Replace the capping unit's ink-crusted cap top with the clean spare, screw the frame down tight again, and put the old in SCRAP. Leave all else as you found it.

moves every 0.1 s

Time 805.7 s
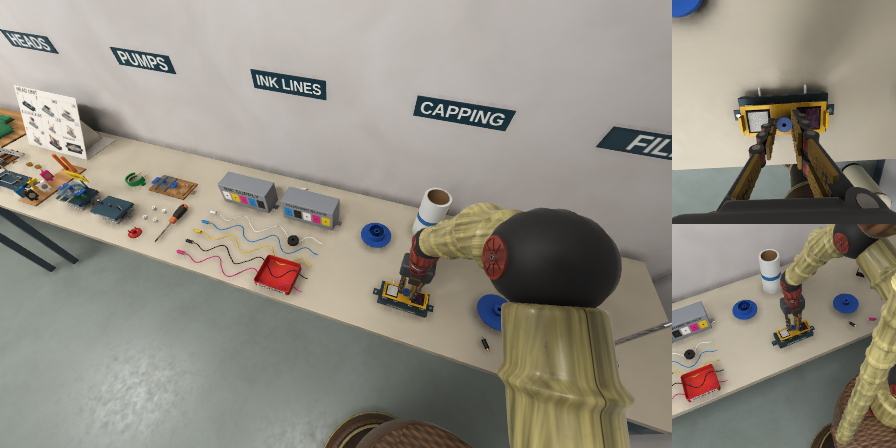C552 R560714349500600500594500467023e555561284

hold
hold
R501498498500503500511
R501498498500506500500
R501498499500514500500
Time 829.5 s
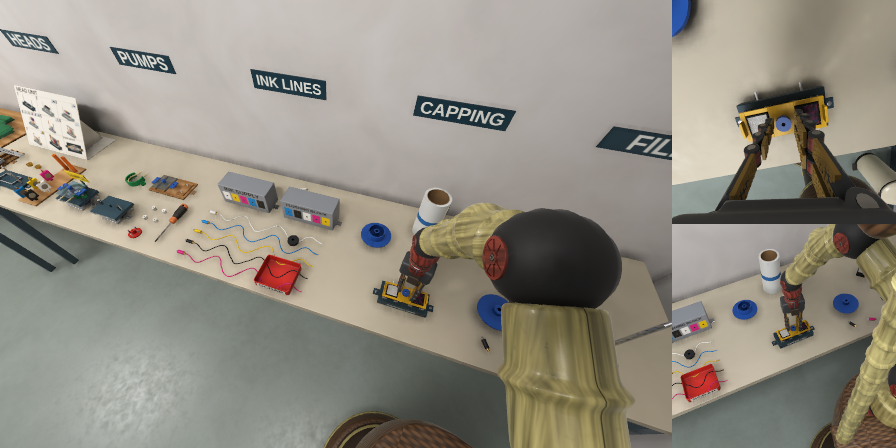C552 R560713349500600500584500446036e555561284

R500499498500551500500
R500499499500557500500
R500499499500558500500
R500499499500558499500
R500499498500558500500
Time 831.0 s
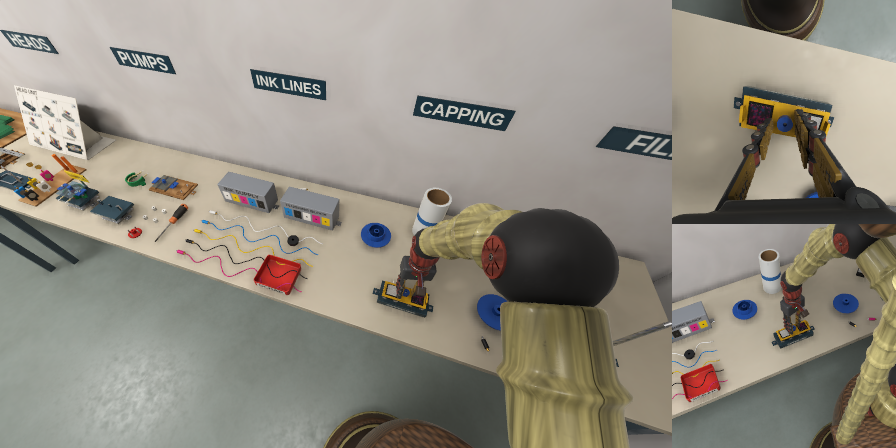C552 R560714349500600500400500509035e555562285

hold
hold
R501498499500500500485
hold
hold
hold
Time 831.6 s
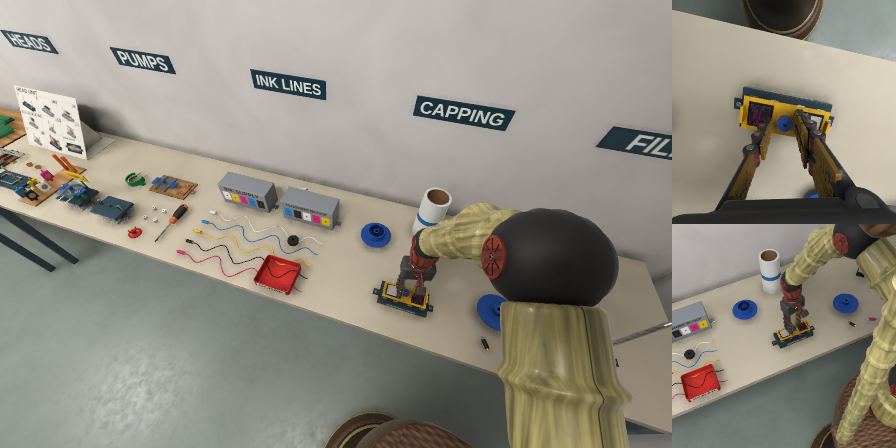C552 R560714349500600500400500509034e555562285

hold
hold
hold
hold
hold
R501498499500500500495
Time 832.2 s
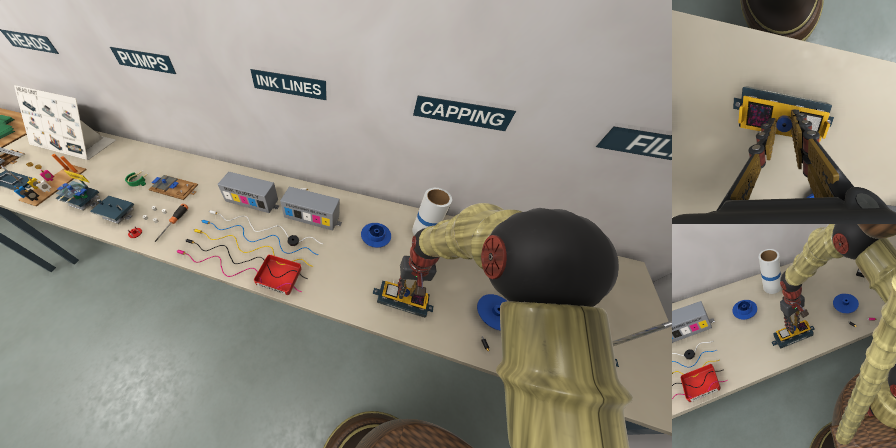C552 R560714349500600500400500509024e555562285

R501498499500494500500
R501498499500483500500
R501498498501468500500
R501498498501453500500
R501498498500444500500
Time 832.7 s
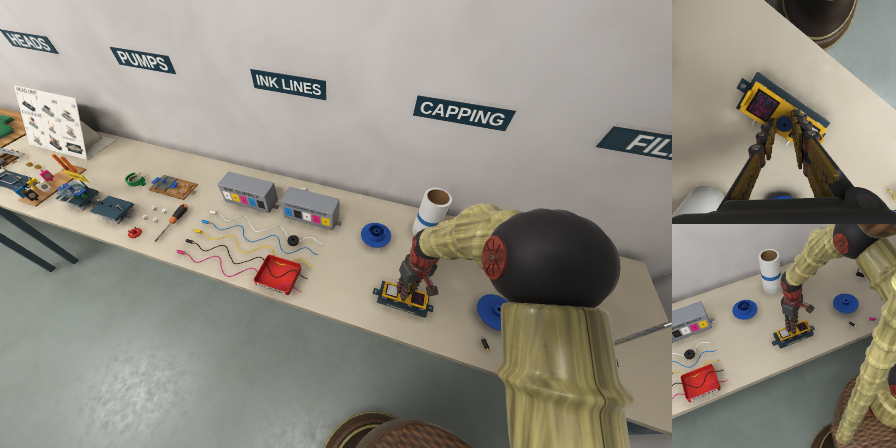C552 R560714349500600501409500459024e555562284

R501498498500441499500
R502498497500440500500
R501497498500440500500
R501497498500440500500
R502497498500440499500
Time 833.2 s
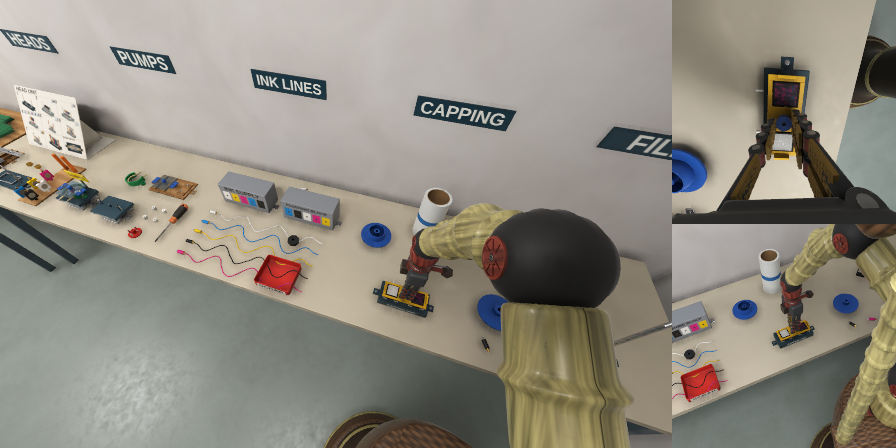C552 R560714349500600500488500401025e555562284

R503497498500440500500
R501497498500441500500
R501497497500441500500
R502497498500440499500
R502497499500446500500
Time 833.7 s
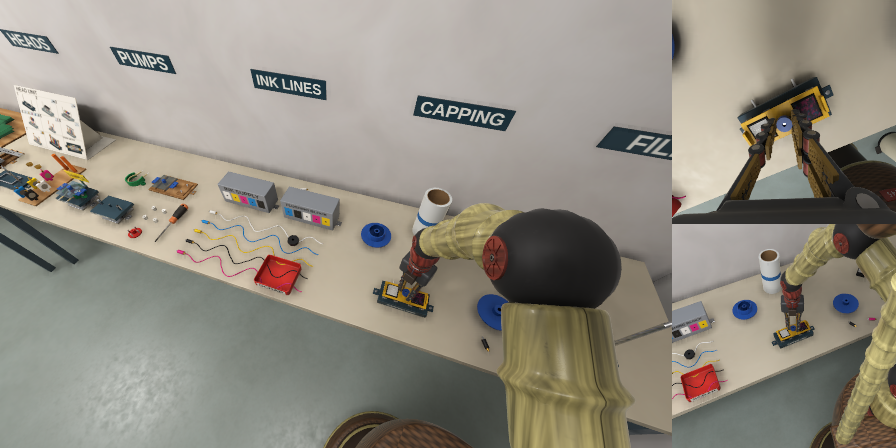C552 R560714349500600500579500439024e555562284

R502498497500458500500
R502498498500473499500
R502498498500486499500
hold
hold
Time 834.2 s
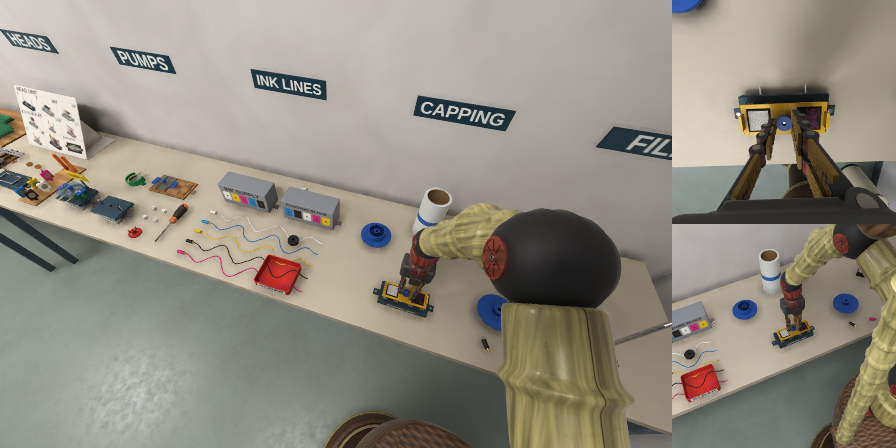C552 R560714349500600500595500468023e555562284

hold
R500498499500500500500
hold
hold
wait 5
R501498499500502500512
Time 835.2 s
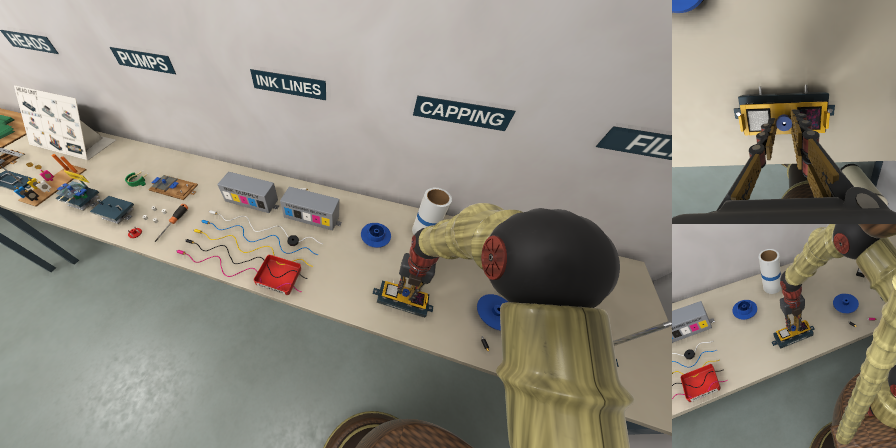C552 R560714349500600500595500468023e554562284

R502498499500505500500
R502498499500513499500
R502498499500523499500
R502498499500538500500
R501499498500550500500
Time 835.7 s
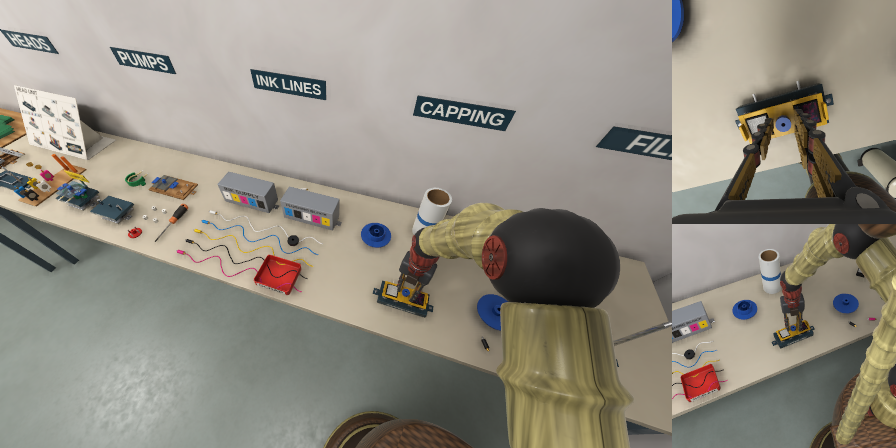C552 R560714349500600500579500439036e555562284

R500499498500557499500
R499499498500558499500
R500499499501558500500
R500499499501558500500
R501499499500559500500
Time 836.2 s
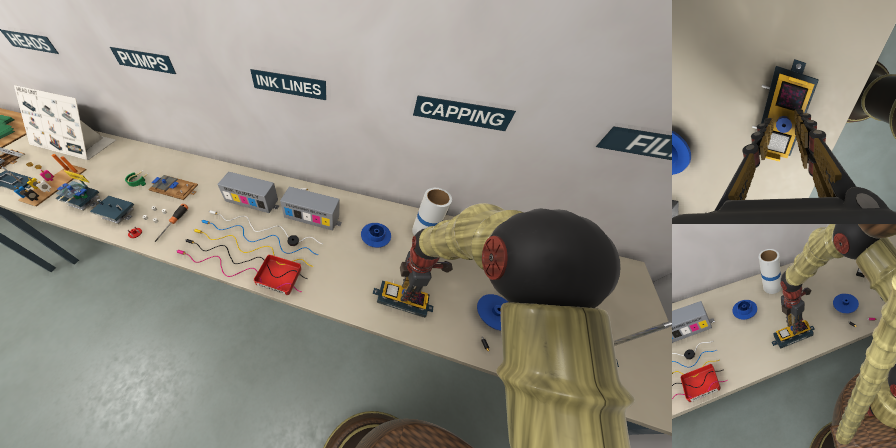C552 R560714349500600500490500401035e555562284

R500499499500558500500
R500499499500558500500
R500499498500558500500
R501499498500558500500
R501499498500556500500
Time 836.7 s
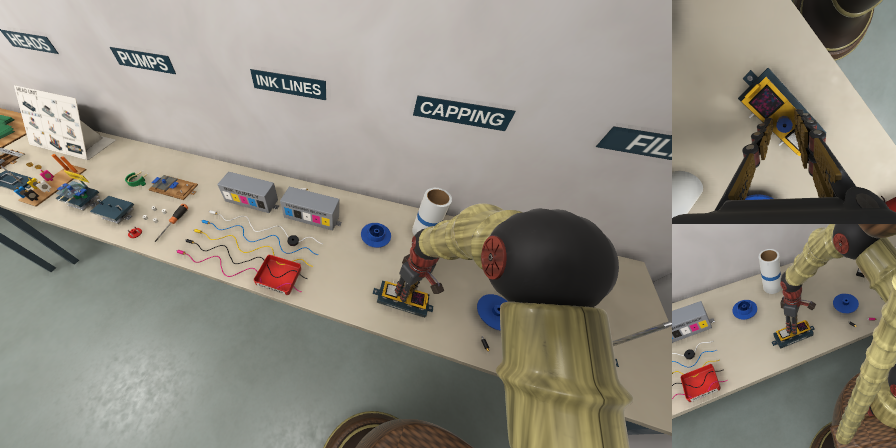C552 R560714349500600500409500458035e555562285

R500498499500547500500
R500498499500535500500
R500498499500519500500
hold
hold
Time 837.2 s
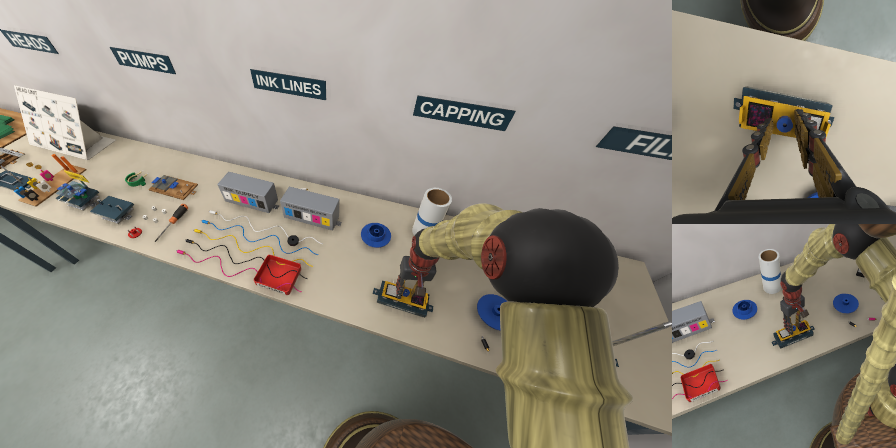C552 R560714349500600500400500509035e555562285

hold
R500499499500500500485
hold
hold
hold
R501498498
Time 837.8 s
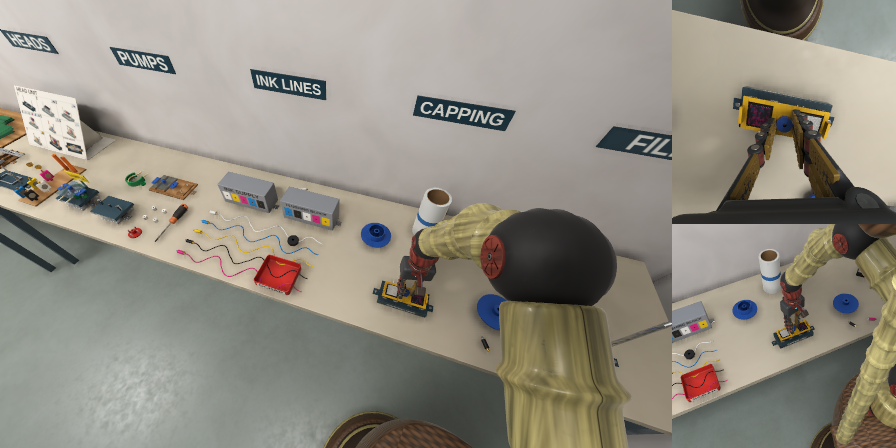C552 R560715349500600500400500509024e555562285

hold
hold
R501498498500500500495
R501498498500494500500
R501497498500483500500
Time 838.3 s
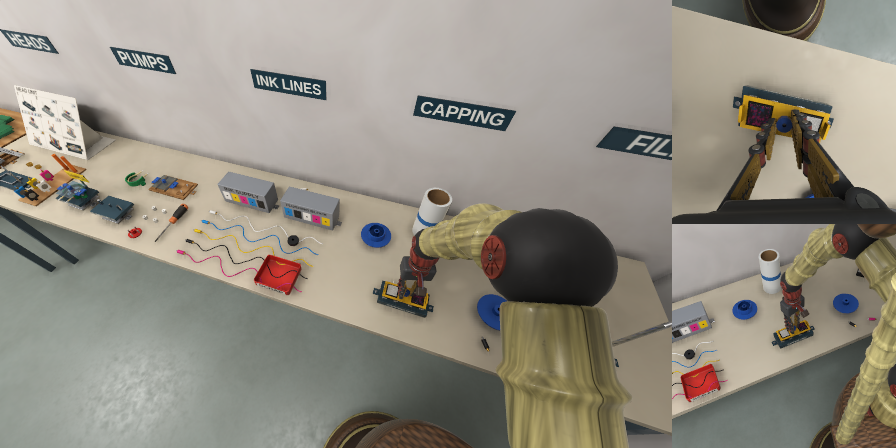C552 R560715349500600500400500506024e555562285

R501497498500468500500
R501497498500453500500
R501497498500444500500
R501497498500441500500
R502497497500440500500
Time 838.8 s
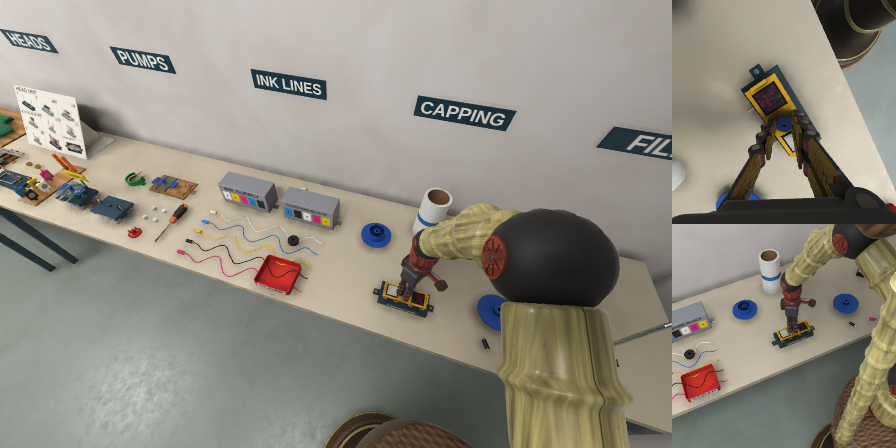C552 R560714349500600500433500426024e555562284

R502497498500440500500
R501497498500441499500
R502497498500440499500
R502497498500440500500
R501497498500440500500
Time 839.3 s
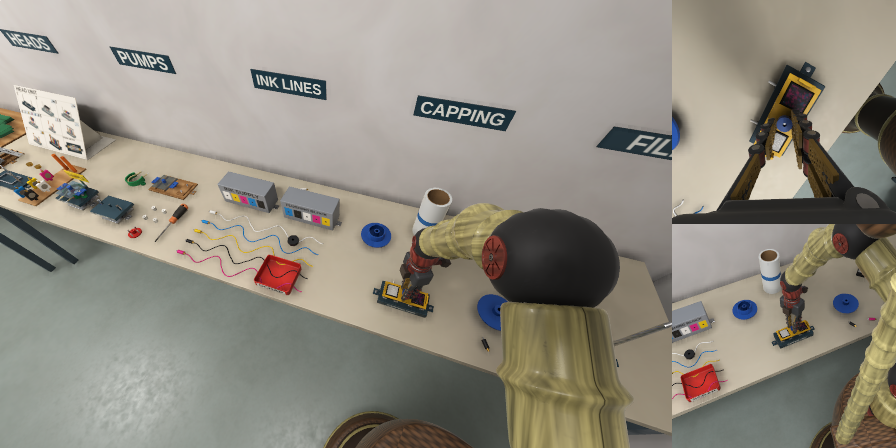C552 R560714349500600500529500404024e555562284

R502497497500441500500
R502497498500441500500
R502497499500447500500
R502497497500457499500
R502497498500472499500
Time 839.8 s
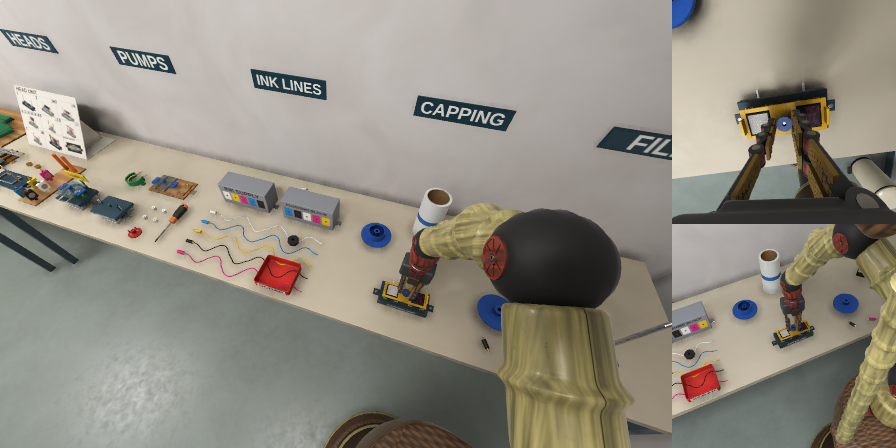C552 R560714349500600500593500462024e555562284

R502497498500487499500
hold
hold
R500498499500500500500
hold
hold
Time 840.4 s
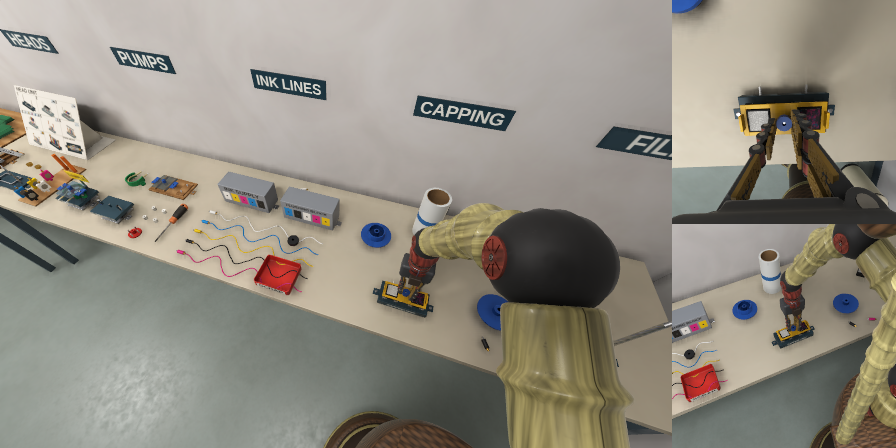C552 R560714349500600500595500468023e555562284

hold
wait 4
R500498499500500500512
R501498499500502500500
R502498499500505500500
R502498499500513500500
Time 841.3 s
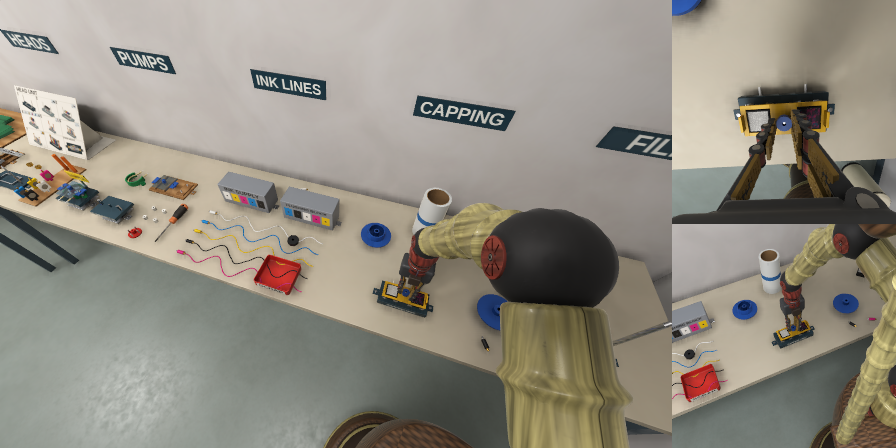C552 R560714349500600500594500465025e555562285

R502498499500523500500
R501498498500538499500
R500498498500550499500
R500499498501556499500
R500499499501558500500
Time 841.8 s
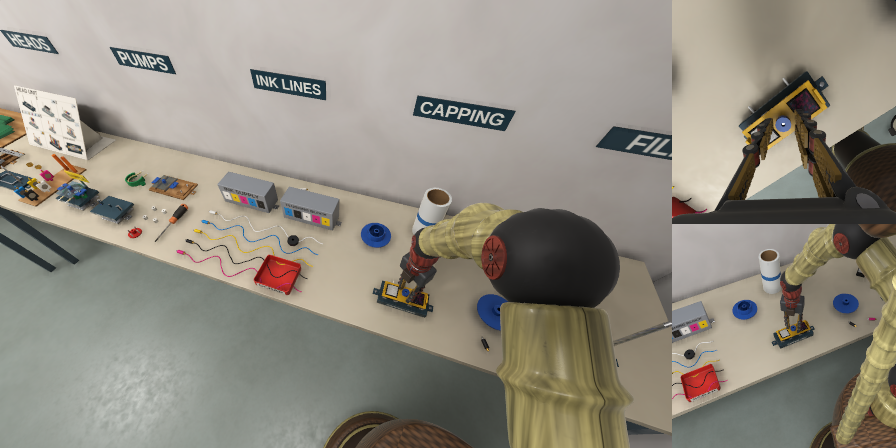C552 R560714349500600500558500419035e554562284

R500499499500558500500
R500499499500558500500
R500499499500558500500
R500499498500558500500
R501499498500558500500
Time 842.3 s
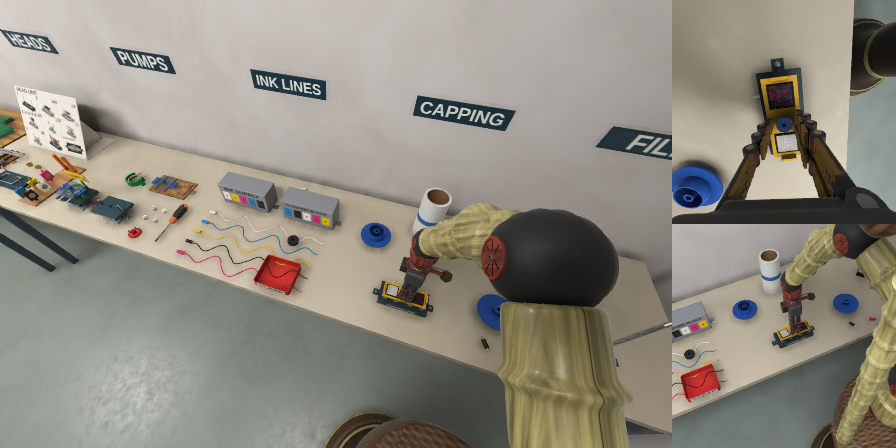C552 R560714349500600500451500413035e555562285

R501499498500558499500
R501499499500558499500
R500499499500557500500
R500499499501547500500
R500498499500534500500
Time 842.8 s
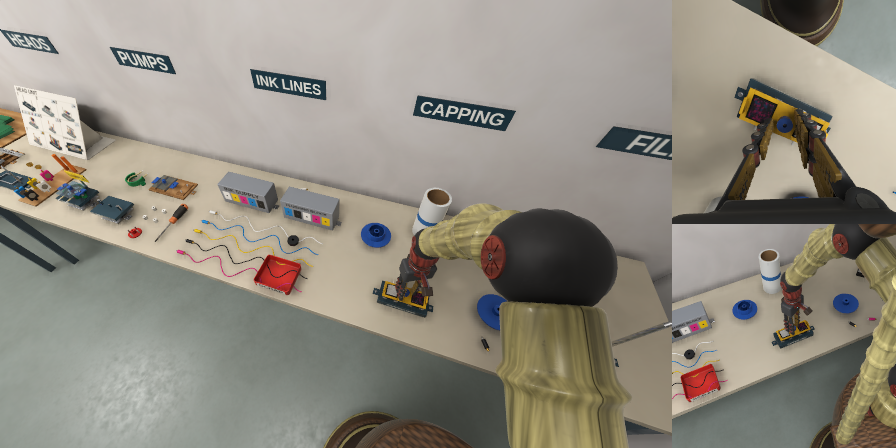C552 R560715349500600500400500492035e555562285

R500498499500519500500
hold
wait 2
R500498498500500500485
hold
hold
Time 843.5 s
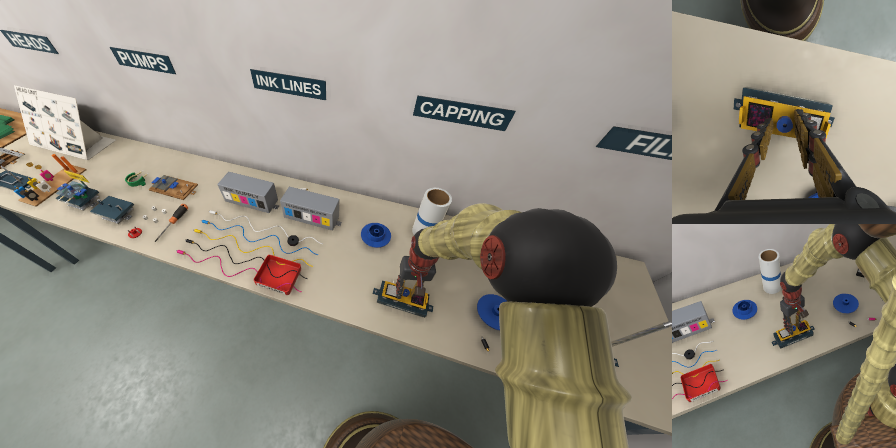C552 R560715349500600500400500509035e554562285

hold
hold
hold
R501498499500498500500
R501498499501488500500
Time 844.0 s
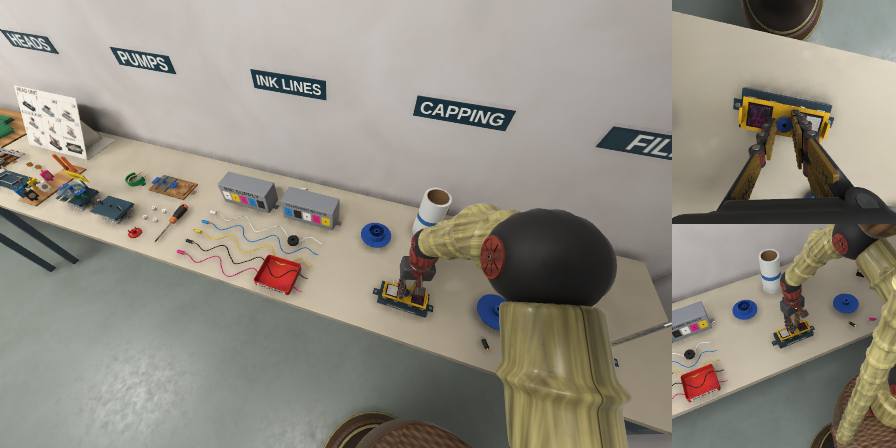C552 R560715349500600500400500508024e555562285

R501498499501476500496
R501498499500460500505
R501497498500448500500
R501497498500442500500
R501497497500441500500
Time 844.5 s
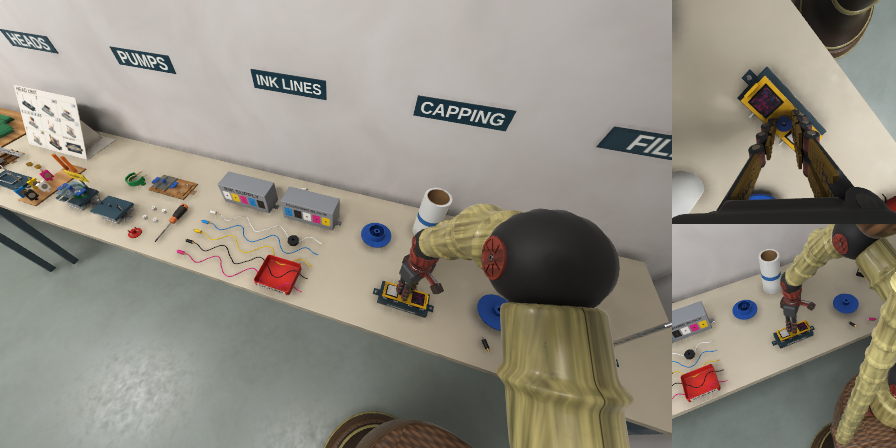C552 R560714349500600501419500441025e555562284

R502497498500441500500
R501497498500441500500
R501497498500441500500
R502497498500441499500
R502497498500440500500
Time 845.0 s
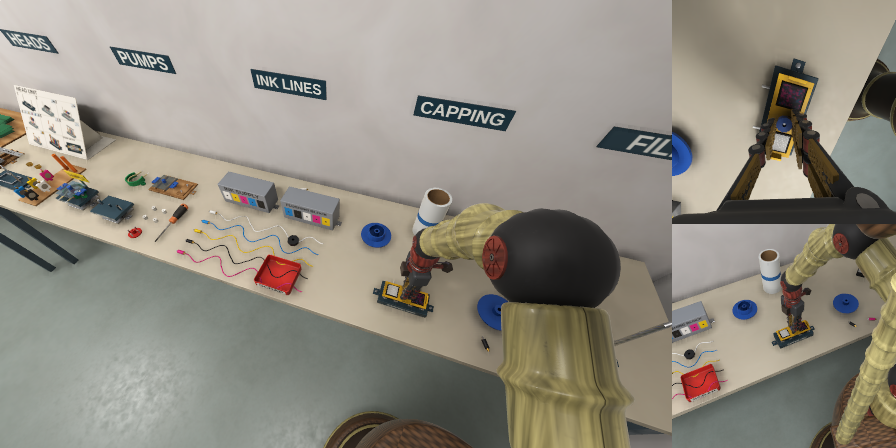C552 R560714349500600500509500400024e555562284

R501497497500440500500
R502497498500441500500
R502497498500443499500
R502497498500452499500
R502497497500464499500
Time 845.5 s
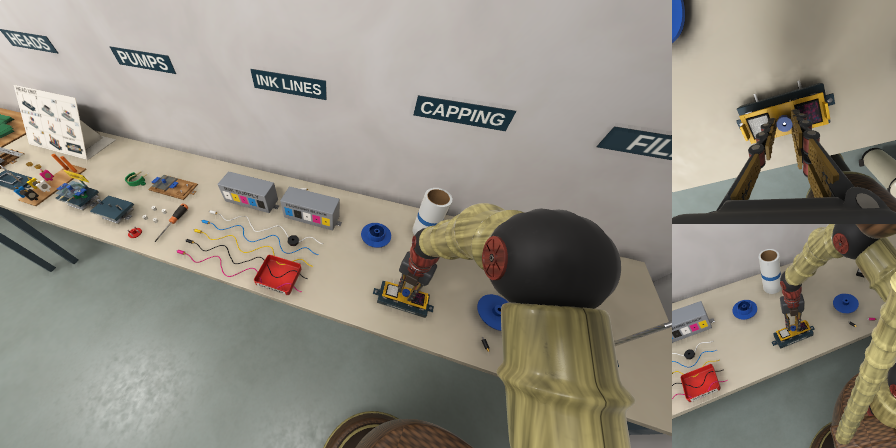C552 R560714349500600500584500446024e555562284

R502497498500480500500
hold
hold
hold
R502498499500502499500
R502499499500505499500
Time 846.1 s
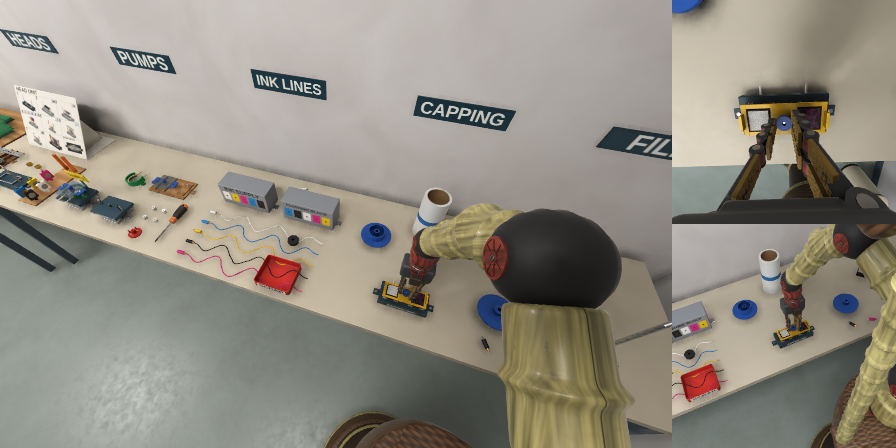C552 R560714349499600500595501467023e555562284

R502499499500514499500
R502499499500525499500
R502499499500541499500
R502499499500554499500
R502499499500561499500
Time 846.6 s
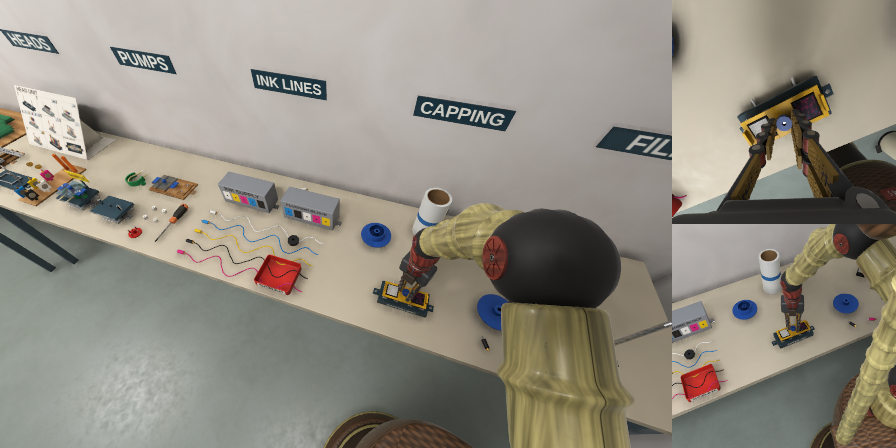C552 R560714349499600500565501424023e555562284

R502499498500563499500
R502499498500563499500
R502499498499563499500
R502499498499563499500
R502499498500563499500
